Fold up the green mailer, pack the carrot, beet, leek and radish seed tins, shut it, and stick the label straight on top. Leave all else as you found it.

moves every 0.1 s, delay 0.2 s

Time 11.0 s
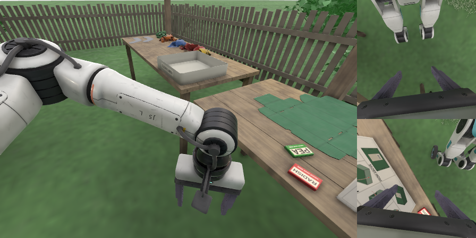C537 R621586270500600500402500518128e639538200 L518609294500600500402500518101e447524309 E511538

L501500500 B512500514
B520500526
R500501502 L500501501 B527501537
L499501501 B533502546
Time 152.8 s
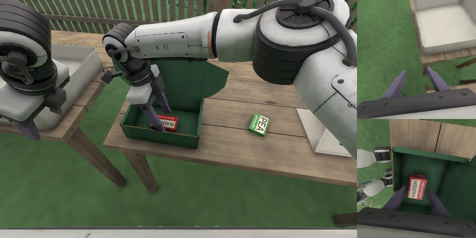C552 R491605326527596495518500598071e539524298 L417580306449586509518500598071e390496267 E500553

R500475500e501477500 L500475500e499478498
R500479500e500479500 L500479500e500479500
R500479500e500479500 L500479500e500479500
R500480500e500479500 L500479500e500479500
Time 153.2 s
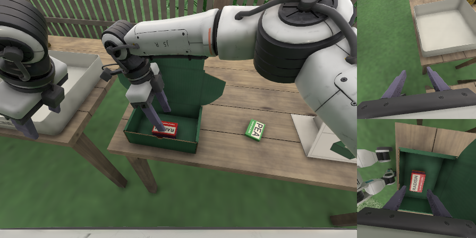C552 R491604327527596495518500598071e539524298 L417579306449586509518500598071e390496266 E500553

R500480500e500479500 L500479500e500479500
R500481500e500480500 L500481500e500480501
R500485500e500483500 L500486500e501481503
R500493500e500491500 L500494500e501489503
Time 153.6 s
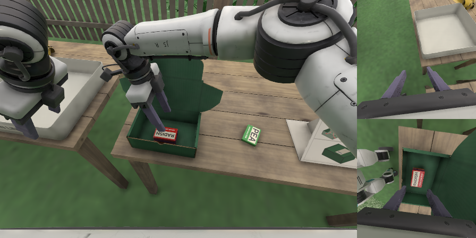C552 R491604327527596495518500598071e539523298 L417579306449586509518500598071e390495266 E500553

hold
hold
hold
hold
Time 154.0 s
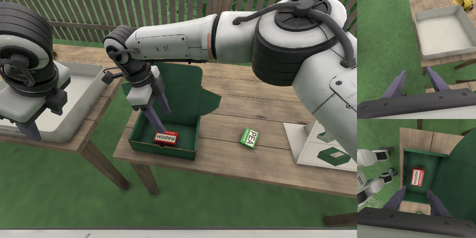C552 R491606327527596495518500598071e539524298 L417581306449586509518500598071e390496267 E500553

hold
B498500496
B494500488
B490500477
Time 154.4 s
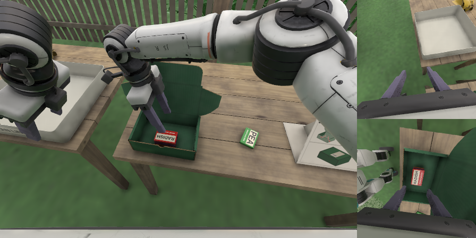C552 R491606326527596495518500598071e539524298 L417581306449586509518500598071e390496267 E500553

L501499500 B486500466
R501500500 B482501457
R501500500500501500500 B478501449
B475501441
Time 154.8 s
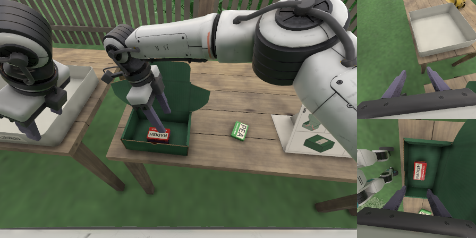C552 R492606327527596495518500598071e537524300 L417581306449586509518500598071e389496266 E500553

L501499500 B472502434
R501500500 B470502429
B468502425
B467502423
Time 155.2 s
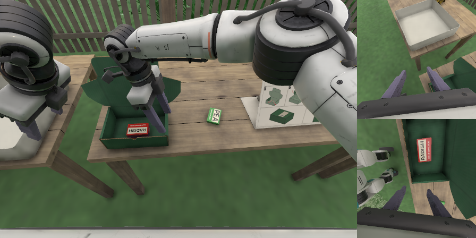C552 R492606327527596495519500598071e537524301 L418581306449586509518500598071e389496266 E500553

L500500500500501500500 B467503422
L500500500 B467503422
B468502423
B469502427
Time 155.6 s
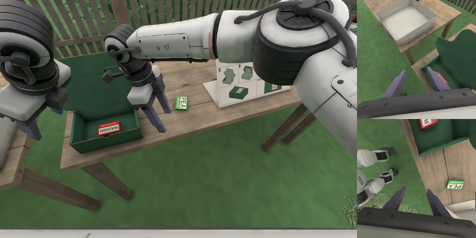C552 R492606327527596495519500598071e537524301 L418581306449586509518500598071e389496266 E500553

B471502432
B473502437
B477501444
B480501453
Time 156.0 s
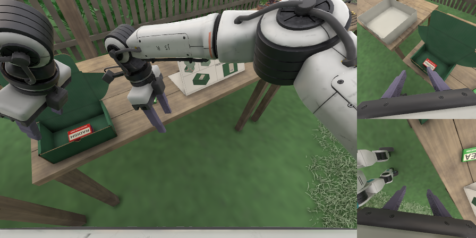C552 R492606327527596495519500598071e538524300 L418581306449586509518500598071e389496266 E500553

L499500500 B484501462
R499500500 B488500471
B492500481
B496500491
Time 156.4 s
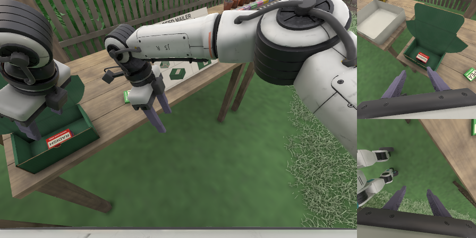C552 R492606327527596495518500598071e539524298 L418581306449586509518500598071e390496267 E500553

R499500500 L499501500 B502500497
B508500496
L500500501500499500500 B515500492
L501500501 B521500487
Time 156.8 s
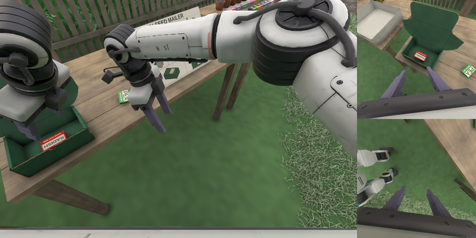C552 R491605327527596495518500598071e539524298 L417581306449586510518500598071e390496266 E500553

B528499483
B534499480
B539499477
B544499473
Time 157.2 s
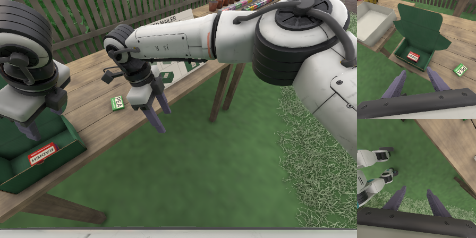C552 R491605327527596495518500598071e538524296 L417581306449586509518500598071e390496264 E500553

B550499470
B554499468
B558498465
B562498463
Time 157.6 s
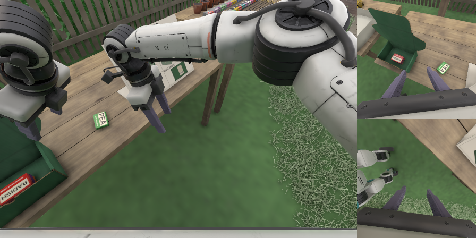C552 R491606327527596495518500598071e539524298 L417581306449586509518500598071e390496267 E500553

R501500500 L501500501 B565497461
B567497460
R501500501 B569497458
B571498457
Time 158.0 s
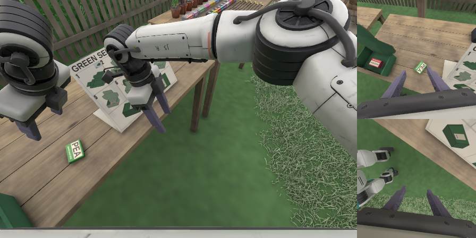C552 R492606326527596495518500598071e538524295 L418581306449586509518500598071e389496262 E500553

B572497457
B572497457
B571497458
B570497458
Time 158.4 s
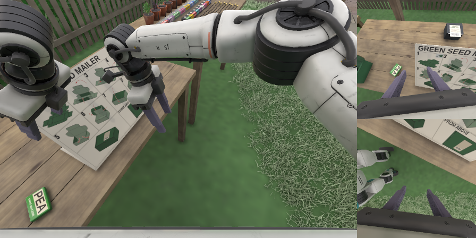C552 R492606327527596495519500598071e540524298 L418581306449586509517500598071e390496267 E500553

B568498459
B566498460
B563498462
B560498464
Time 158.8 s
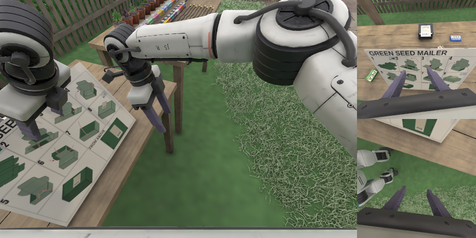C552 R492606327527596495519500598071e539524298 L418581306449586509517500598071e390496267 E500553

B556498467
B552498469
B547499472
L500499499 B541499475
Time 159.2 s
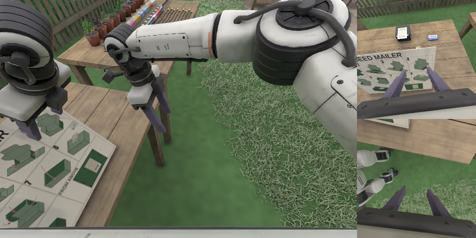C552 R492606327527596495519500598071e539524298 L418581306449586509517500598071e390496267 E500553

B536499479
B530500482
R499500499 L500500499 B524500486
B517500489
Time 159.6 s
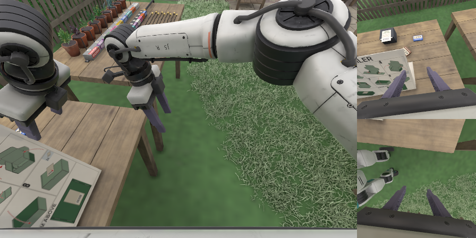C552 R492606327527596495519500598071e539524298 L417581306449585509517500598071e390496267 E500553

B511500493
hold
hold
hold
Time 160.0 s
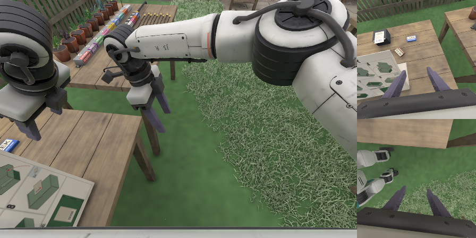C552 R491606326527596495519500598071e539524298 L417581306449585509517500598071e390496267 E500553

hold
hold
L485508514e489517500
L469515528e480532499
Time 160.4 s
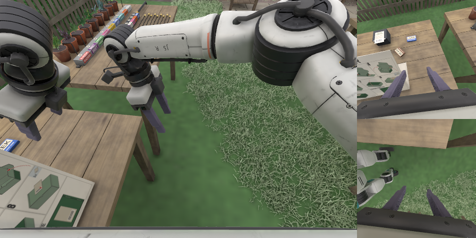C552 R491606326527596495518500598071e539524298 L417581306449586509518500598071e390496267 E500553

L462519533500499500500e481532498
L463517533500499500500e486527498
L464517533e490524500
L463517533e492523501
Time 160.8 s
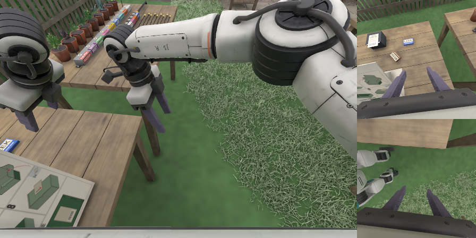C552 R491606326527596495518500598071e539524298 L403588319449586508516501599071e383508267 E500553

L462518533501499500500e495522503
L462518531e498515503
L461519528e498514502
L459519523501500501503e496518500
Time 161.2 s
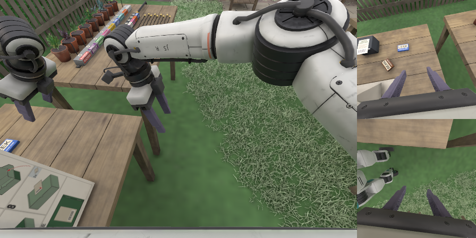C552 R491606327527596495518500598071e539524298 L386596332449586507514501599071e381517268 E500553

L456521515
L454522506501500500505
L454522496501500500500
L455522488501500500503
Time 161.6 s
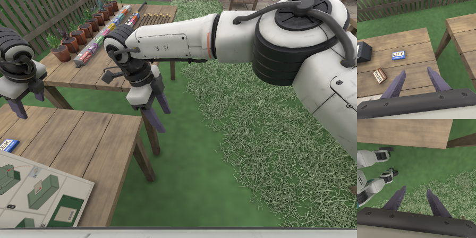C552 R491606326527596495518500598071e539524298 L367605339449586506514501599076e379524267 E500553

L457521483501499500500
L458520479
L458520477
L458520477500500500505
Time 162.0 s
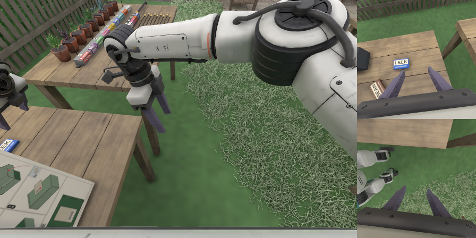C552 R491606327527596495518500598071e539524298 L345616330449586506513500599079e373529258 E500553

L458520477500499500500
L461518479
L477511487
L493504495
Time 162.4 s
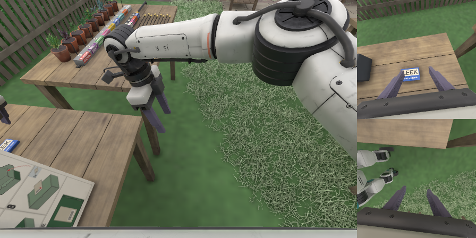C552 R491606327527596495519500598071e539524298 L330623322449586506512500599084e370533250 E500553

hold
hold
L507500492500502500530
L513499486500503500500
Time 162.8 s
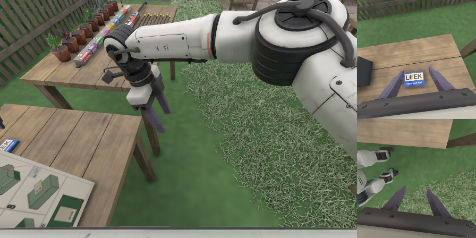C552 R491606326527596495519500598071e539524298 L328624320449586506512500599084e369533249 E500553

L510499490
L504500497500501500500
hold
hold
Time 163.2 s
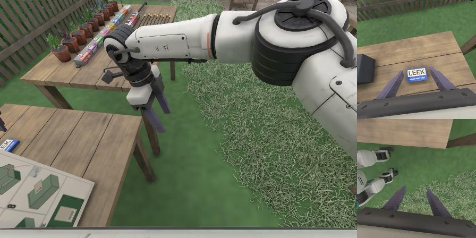C552 R491606327527596495518500598071e539524298 L332624317449586508515500599111e368534244 E500553

hold
hold
L500517499
L500534499e504510512
L500534499
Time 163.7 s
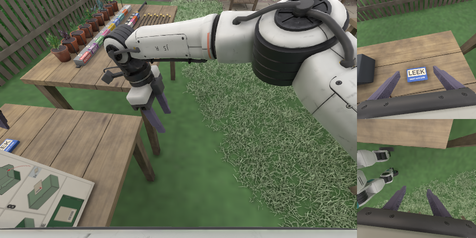C552 R491606327527596495518500598071e539524298 L332627317449586508515500599114e368534245 E500553

L500524500
L500512500
hold
hold
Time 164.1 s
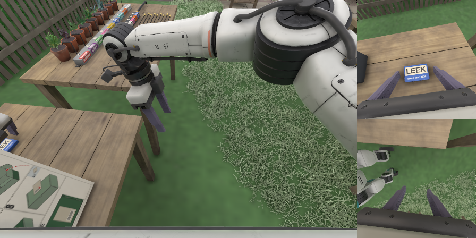C552 R491605327527596495518500598071e539524298 L332637316449586508515500599114e369537249 E500553

L500499500500500500460
L500500500500500500460
L500500500500500500460
hold
L500500500500500500460
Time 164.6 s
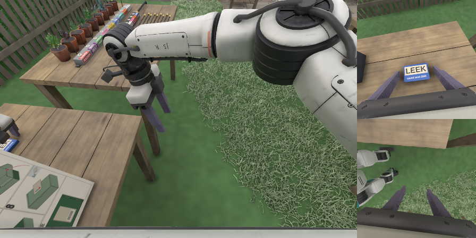C552 R491605327527596495519500598071e539524298 L331637316449586508515500599093e369537249 E500553

L500500500500500500460
L500500500500500500490
L500500500500500500490
L500500500500500500490
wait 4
R520501493 L506480505501500499500
R540503486 L514461511502501498500
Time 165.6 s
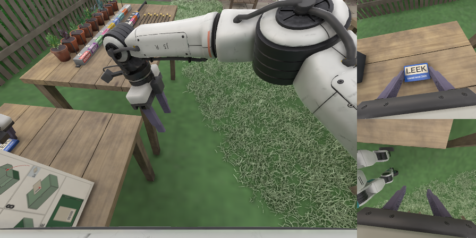C552 R492605326527596495518500598071e539524298 L332636316449586508515500599084e369537249 E500553

R549503483 L525459518504502497500
R547502482 L533468524506502495500
R546503483 L536472528507502494500
R547503483 L538472529507502494500
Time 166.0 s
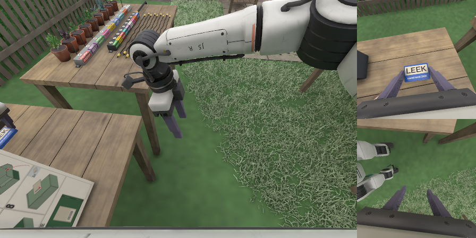C552 R510606320527596495518500598071e560519301 L341621324454588514517493598084e368534245 E500553

R547503483e543490494 L539471529507502495500
R546502484 L538472528506502494500
R546503483 L537473528507502494500
R546503483 L538472527507502494500
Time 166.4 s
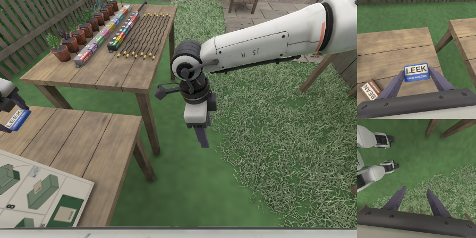C552 R533608312527596495518500598071e580515298 L360608338463589526519480596084e369531249 E500553

R547503483 L540470524507502494500
R547503483 L541469520507502494500
R547503483 L542469512508503494500
R546503483e539498473 L542468505508503493500e499492497
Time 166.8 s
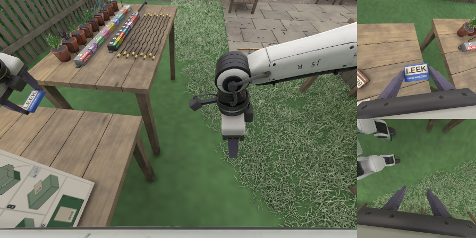C552 R551610305527596495518500598071e600515291 L376597347471589535520470593084e371529253 E500553

R546503483 L542468496507502493500
R543502485 L542468489507502494500
R526501491e523509480 L541470483507502494500
R508500497 L539471480506502494500
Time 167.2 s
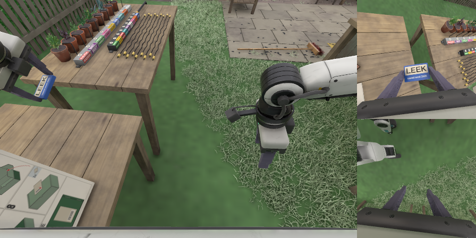C552 R571611298527596495518500598071e618515277 L394582346481586547520457588084e370526250 E500553

L538472479506502494500
L539471479506503494500
L540470478506503494500
L539471478506502494500
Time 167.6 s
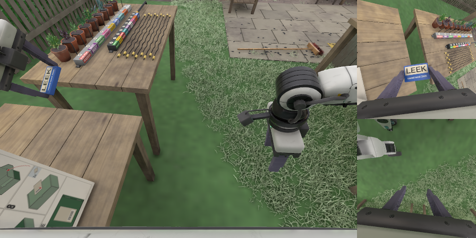C552 R573611297527596495518500598071e620517275 L414567336491582557518445582084e368525245 E500553

L539472478506502494500
R500500500 L537473480505502494500e502488502
L523483488503501496500
L508495496501501499500
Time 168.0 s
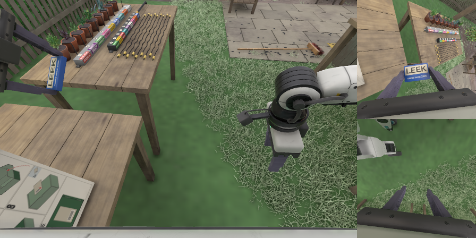C552 R573611297527596495518500598071e620517276 L430555327499577564515437576084e369522245 E500553

hold
hold
B499500500
B493500498
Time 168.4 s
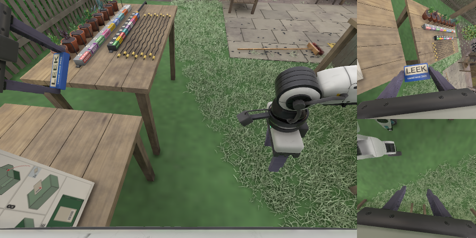C552 R573611297527596495518500598071e620517276 L431555327500576564515436576084e369521245 E500553

B483500496
B472500493
B461500490
B451501487
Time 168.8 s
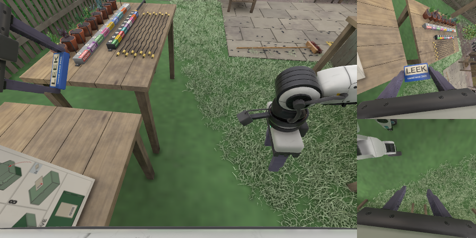C552 R573611297527596494519500598071e620517275 L431555327500577564515437576084e369521245 E500553

B444501485
B439501483
B436501483
B436501483
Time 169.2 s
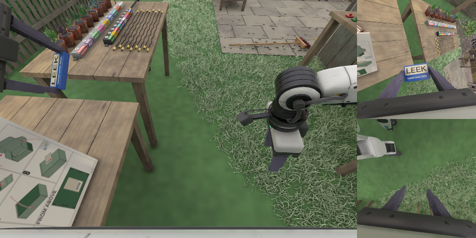C552 R573611297527596495518500598071e619517280 L431555327500577564516436576084e369521248 E500553

B438501483
B441501484
B447501486
B454501488
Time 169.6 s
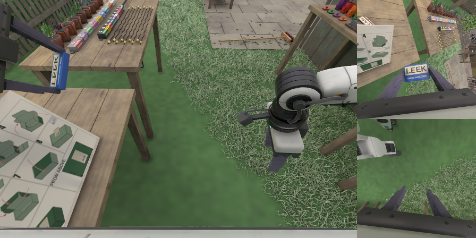C552 R573611297527596495518500598071e619517279 L431555327500576564516436576084e369521248 E500553

B464500490
B475500493
B486500496
B495500500
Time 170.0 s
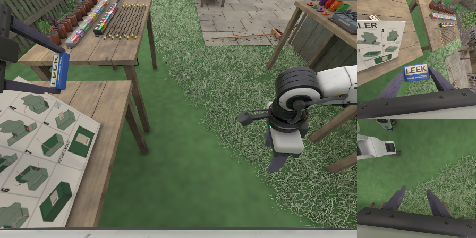C552 R573611297527596495518500598071e620517277 L431555327500576565516436575084e369521246 E500553

B496500507
B490500516
B482499524
R499499498 L499498497 B475499532
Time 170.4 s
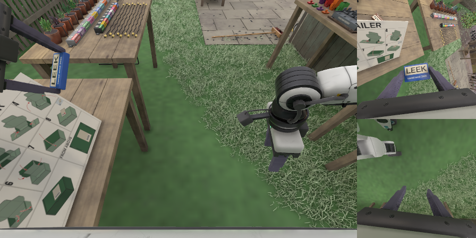C552 R573611297527596494519500598071e620517275 L431555326500577564516437576084e369521244 E500553

L499499498 B469499540
B464499548
B460498554
B455498560
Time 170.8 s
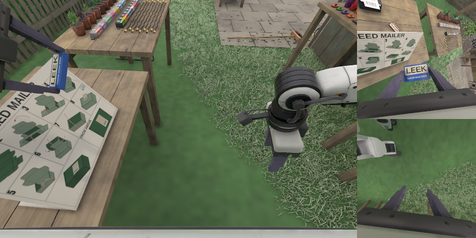C552 R573611297527596495519500598071e621517275 L431555326500577564515436576084e370522250 E500553

R500500500 L500499499 B451497566
L499499499500499500500 B448496571
B445496574
B443496577
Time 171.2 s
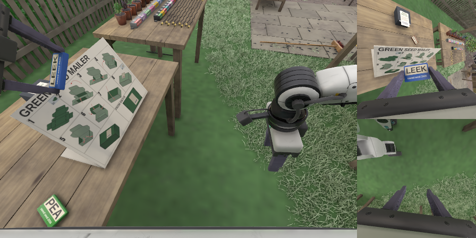C552 R573611297527596495519500598071e621517276 L430555326500577564515436576084e370522251 E500553

B442496580
R500500500 B441495581
B440495581
B440496580
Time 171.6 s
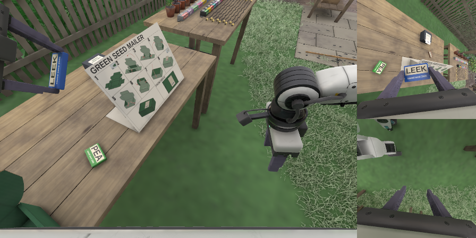C552 R573611297527596494519500598071e622517276 L430555326500576564515436576084e370522252 E500553

B442496579
B444496577
B446496574
B449497569
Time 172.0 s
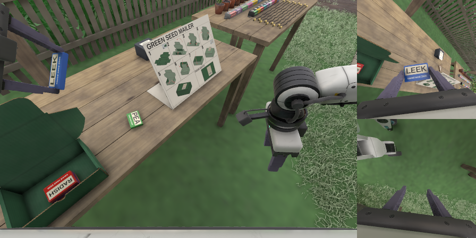C552 R573611297527596495519500598071e620517276 L430555326500576564515436576084e369522245 E500553

B453497564
B457497559
B461498552
R501500500 B466499545
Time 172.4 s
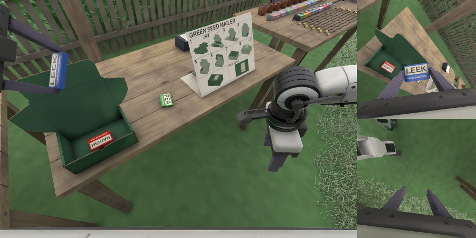C552 R573611297527596495519500598071e621517276 L430555326500576565515436576084e370522250 E500553

L501500501 B472499538
B478499531
B484500522
R501501500 L501501501 B490500513
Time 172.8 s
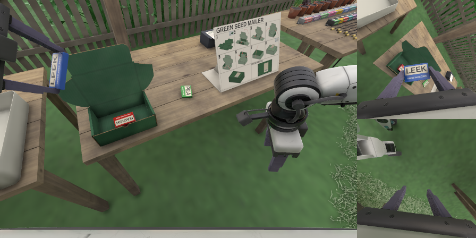C552 R573611297527596495518500598071e620517276 L431555327499576565515436576084e369521245 E500553

L501501501 B497500506
B505500510
B516501523
L498501501 B526501539
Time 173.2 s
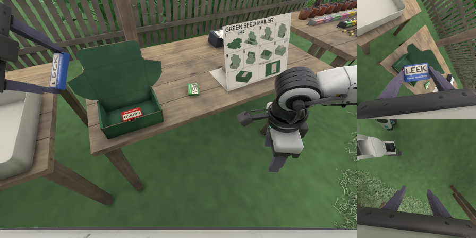C552 R573611297527596495518500598071e620517274 L431555327499576564515436576084e369521246 E500553

R498500502 B534502553
B540502562
L499500500 B543502567
B543503567
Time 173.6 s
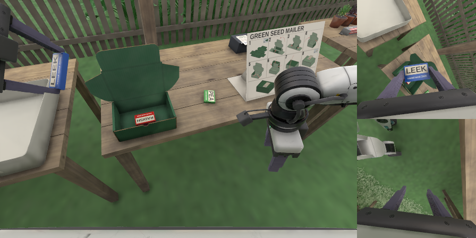C552 R573611297527596495518500598071e621517270 L431555326499576564515436576084e370521246 E500553

B540503562
B534502553
B526501541
B516500525
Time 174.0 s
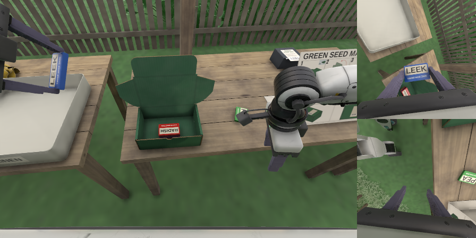C552 R573611297527596494519500598071e621517272 L430555326500577564515437576084e370521245 E500553

L501499499 B506500509
R501500498 L502499499
hold
L500500500500501500500
